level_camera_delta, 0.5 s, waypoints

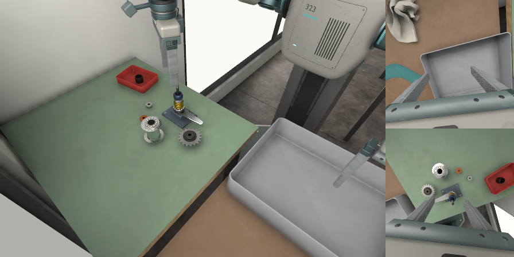R -71 398 575, 0 100 0, -29 0 96, 90. L 359 437 179, 0 100 0, -67 0 74, 128. Base. Camera 1459, 0 75 66, 100 1 0

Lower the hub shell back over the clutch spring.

R436585419500500500500 L499501499 B500500500
